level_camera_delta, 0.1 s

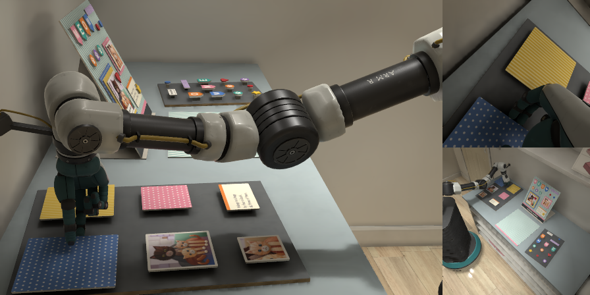R -217 470 741, 6 91 -42, -14 42 89, 36, tips 15 21 124, 24 73 125, 6 72 126, -10 40 66, -21 39 60. Base. Camera 506, 1 39 92, 100 -4 0

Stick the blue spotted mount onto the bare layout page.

R501499491500500500501t500500500i500500500m500500499r500500501l499500499 B500500500
